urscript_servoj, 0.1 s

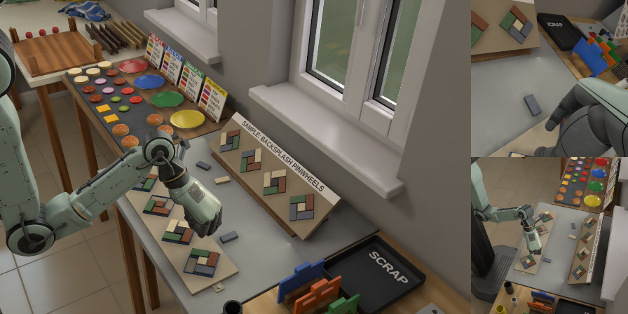R joints 10 -7 128 -18 -100 46, 449 -101 58, -2 20 -98, 48 -86 -18, 15, tips 20 32 149, 20 81 151, 8 52 86, -13 48 78. Torso joints 704. Base. Camera 51 -879 930, 44 67 -60, 84 -53 1
servoj([0.1684, -0.1159, 2.2308, -0.3169, -1.7524, 0.8093])
rq_move(221)
set_thumb([0.020, 0.032, 0.149])
set_index([0.020, 0.081, 0.151])
set_middle([0.008, 0.052, 0.086])
set_ring([-0.013, 0.048, 0.078])
set_torso([0.704])
set_base([0.000, 0.000, 0.0000])

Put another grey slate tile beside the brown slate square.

servoj([0.0816, -0.0380, 2.1222, -0.5024, -1.7868, 1.0681])
set_thumb([0.019, 0.032, 0.149])
set_index([0.020, 0.081, 0.150])
set_middle([0.008, 0.052, 0.088])
set_ring([-0.013, 0.048, 0.079])
set_base([0.000, 0.000, -0.0001])
